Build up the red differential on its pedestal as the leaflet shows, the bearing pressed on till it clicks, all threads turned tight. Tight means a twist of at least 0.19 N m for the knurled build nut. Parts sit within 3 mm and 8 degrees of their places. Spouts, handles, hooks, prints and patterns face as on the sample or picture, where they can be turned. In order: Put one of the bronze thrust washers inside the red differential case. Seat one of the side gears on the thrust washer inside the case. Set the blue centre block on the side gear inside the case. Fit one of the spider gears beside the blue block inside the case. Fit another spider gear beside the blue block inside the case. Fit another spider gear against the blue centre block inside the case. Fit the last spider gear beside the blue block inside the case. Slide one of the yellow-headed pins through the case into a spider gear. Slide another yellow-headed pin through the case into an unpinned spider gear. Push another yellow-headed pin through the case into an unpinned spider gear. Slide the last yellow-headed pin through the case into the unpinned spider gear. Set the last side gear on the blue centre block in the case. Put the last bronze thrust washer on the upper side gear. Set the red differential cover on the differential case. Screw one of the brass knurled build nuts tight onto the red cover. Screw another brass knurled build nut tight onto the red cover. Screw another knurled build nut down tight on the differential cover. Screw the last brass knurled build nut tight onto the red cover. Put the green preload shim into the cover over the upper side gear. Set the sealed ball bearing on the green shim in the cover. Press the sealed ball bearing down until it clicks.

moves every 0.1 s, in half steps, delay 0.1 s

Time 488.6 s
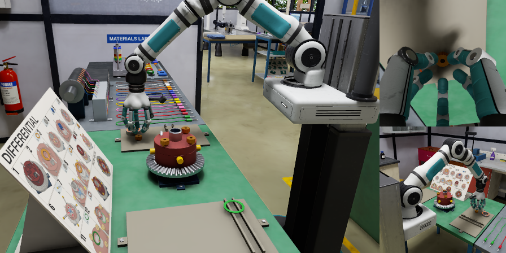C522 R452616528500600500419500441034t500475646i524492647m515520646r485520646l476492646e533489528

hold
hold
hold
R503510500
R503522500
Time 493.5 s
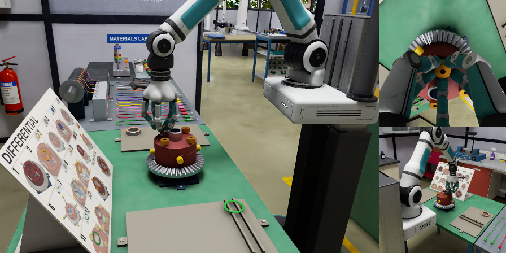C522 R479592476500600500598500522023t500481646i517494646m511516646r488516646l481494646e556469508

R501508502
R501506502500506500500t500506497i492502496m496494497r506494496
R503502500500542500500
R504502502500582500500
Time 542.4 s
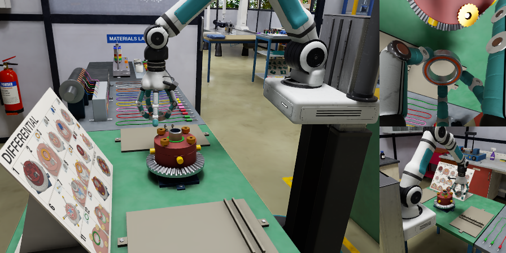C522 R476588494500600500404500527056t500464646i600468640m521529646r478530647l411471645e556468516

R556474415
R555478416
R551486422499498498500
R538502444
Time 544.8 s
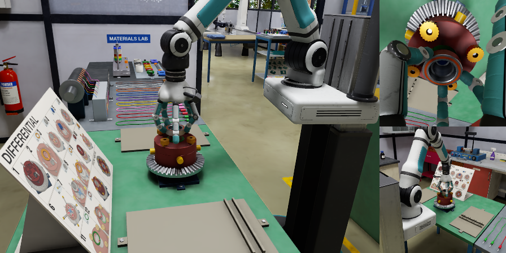C522 R491590469500600501403500525056t500464646i600468640m522529646r478530647l411471645e563466506

Rt500503499m498498499r502498499
R501502502t500499500m500501500r499500500
Rr499501500
Rm500501500
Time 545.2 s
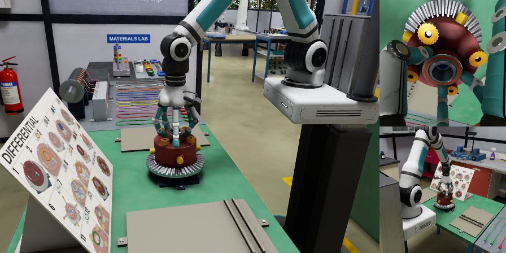C522 R491593469500600501403500525058t500463646i600468640m522530647r478530647l411471645e562467505

Rt500499500m501501500r500501500
Rt500498500m502502500r499502500
hold
Ri505498496m501502500l490497495
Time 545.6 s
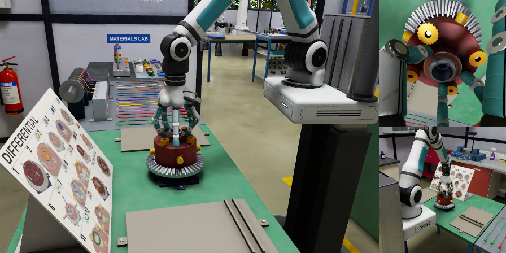C522 R491593469500600501403500525063t500461646i600468640m523532647r477532647l411471645e562467505

Rt500499500i507498495l488496493
Rr499502500
hold
hold
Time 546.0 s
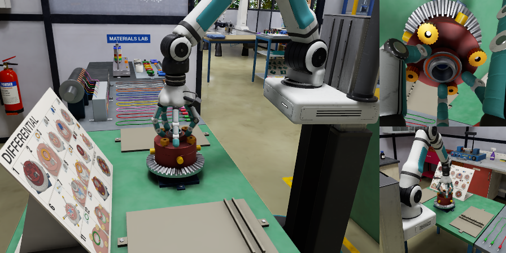C522 R491593469500600501403500525065t500460647i606466636m524533647r476532647l400467639e562467505

hold
R502490503r499502500
R502482503498500501500t500502500i507498493m499498500r501499500l488496491
Rt500505500m497496500r503495500
Rm497496500r506492500
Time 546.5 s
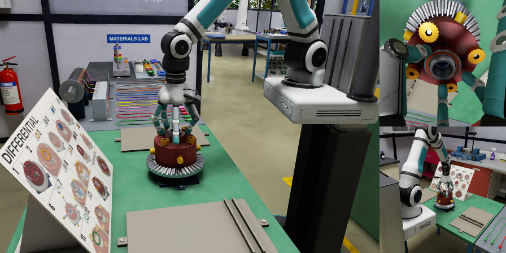C522 R491591469499600500403499525064t500461646i607465634m524532647r476533647l392465634e563466506

R501498502t500505500i505498495m497496500r503496500
Rt500505500m497496500r503496500
Rt500501500m499499500r501499500
Rt500507497i503499497m495494497r505493497l501500500
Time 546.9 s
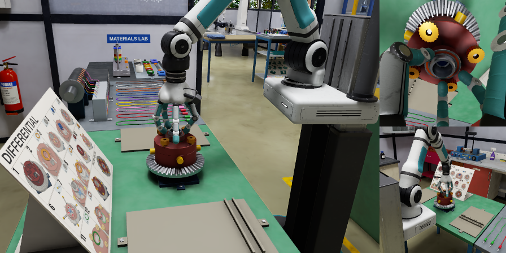C522 R491591469500600500403500525051t500467646i609465633m520527647r480527647l388464630e563466506

Rt500501500i504499496m499499500r501499500l499500499
Rt500504499m498497499r502497499l499500499
Rt500509497i501500499m495493497r505494497l500500499
Rt500499501i504498496m500500501r499501501l497499497
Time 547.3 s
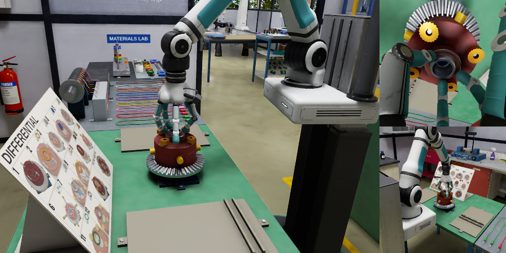C522 R491591469500600500403500525043t500471645i609465633m518525646r483523646l390464632e563466506

R502504503i502499498
R502508503l498499498
R501512502i504499496l496499496
R501514502i504499496
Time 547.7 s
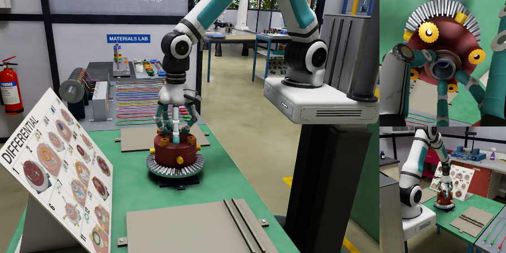C522 R491591469499600500403499525043t500469646i608465634m517524646r482523646l391465633e563466506

R504518502i503499498l496499496
R504522502m502502501r500503501l498499498
R504528502i504499496m502503501
R502530503r500504502
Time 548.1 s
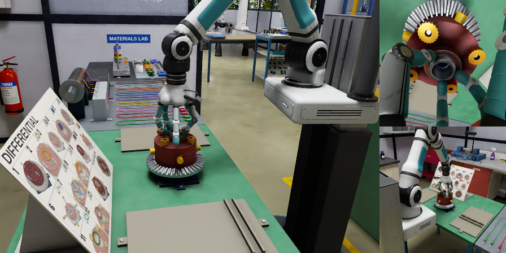C522 R491592469499600500403499525043t500469646i610464632m517523645r482523645l391465633e562466505

Rl496499496
R501530502t500504499i499500501m499499500r502499500l497499497
Rt500509497i495501504m496495499r504496499l501500500
Rt500514495i494502505m494491497r507492497l503501503
Rt500516494i494502505m493490496r509490496l505502504
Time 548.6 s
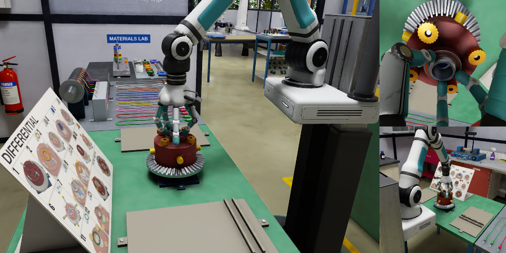C522 R491592469499600500403499525043t500470645i611464631m517523645r482523645l392465633e562467505

Rt500516493i494502505l504501503
R501526502t500511496i496501503m496494498r505494498
R502512503t500504499i501500499m499498500r502498500l499500499
R502494503t500499500i504499497m500501500r500501500l497499498
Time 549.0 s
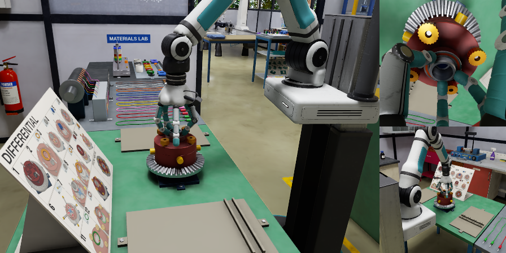C522 R491592469499600500403499525039t500471645i604466637m515521644r484521644l397466638e562467505

R501476502r499501500
R501456502t500500499m499499500r500499500
R502436503t500498501i502499498m502502501r498502501l498499498
R504422505t500493501i503499497m506507502r495507502l496499496
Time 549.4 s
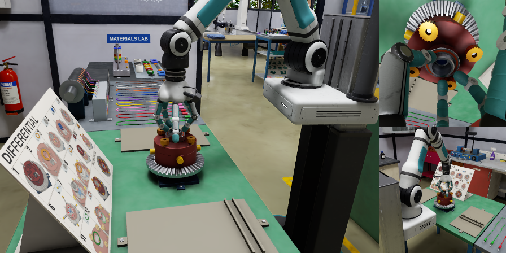C522 R491588469500600500403500525040t500470645i607465634m515522644r483522644l394466636e564465506

R502414503t500489502i504499496m508510502r493510502l495498495
R501414502t500487501i504499497m509512502r492512502l495498495
R501428502t500488501m508511501r492511501l496499497
R501450502t500492500m506508500r495508500
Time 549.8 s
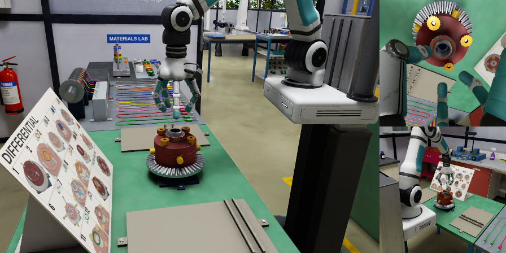C522 R491571469499600500403499525061t500460647i611464630m522531646r477530646l390464631e572461510

R501474502r497505500l499500499
Rm502502500
hold
Rl496499496
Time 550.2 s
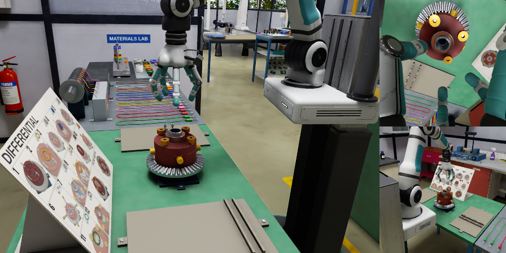C522 R491564469500600500403500525079t500452647i613464630m528538646r472538647l389464631e574459511

Ri500500499l496499496
hold
Rl496499496
R504500502i504499496
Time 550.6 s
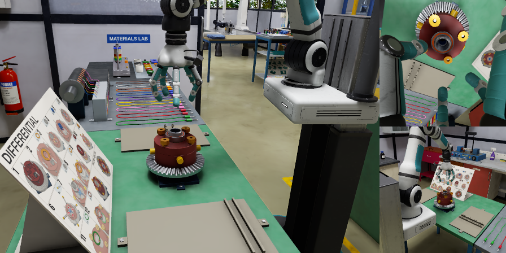C522 R491564469500600500403500525080t500452647i610465632m528539647r472538647l390465632e574459511

Ri504499496l496499496
R502498503l496498496
Ri504498496
Rl497499497
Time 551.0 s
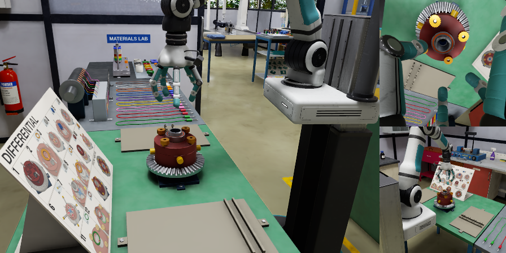C522 R491564469500600500403500525080t500452647i610465632m528539647r472538647l388464630e574459511

Rl500500499
Ri502500498
Rl499500499
Rl498499498
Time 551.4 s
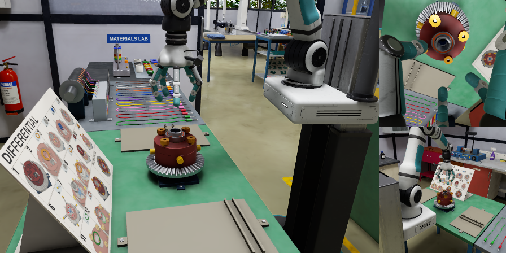C522 R491564469500600500403500525080t500452647i612464630m528539647r472538647l390464632e574459511

Ri502499498l498499498
Rl496499496
hold
Ri500500499
hold
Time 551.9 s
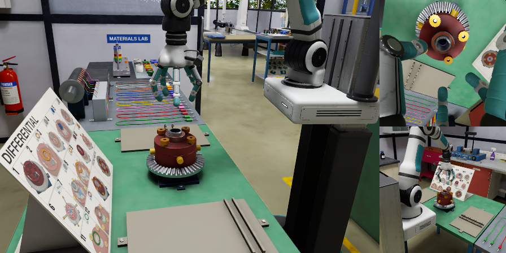C522 R491564469500600500403500525080t500452647i613463629m528539647r472538647l389464631e574459511

hold
hold
Ri502499498
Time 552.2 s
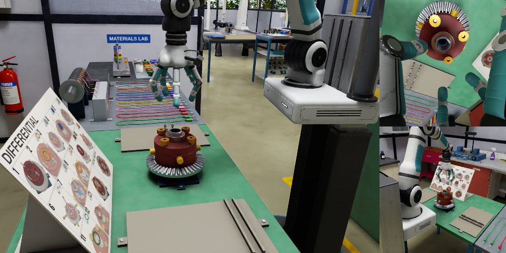C522 R491564469500600500403500525080t500452647i609465632m528539647r472538647l389464631e574459511

Ri502499498
hold
Ri504499496
hold
Ri503499498
hold
Ri504499496
Ri503499497
done
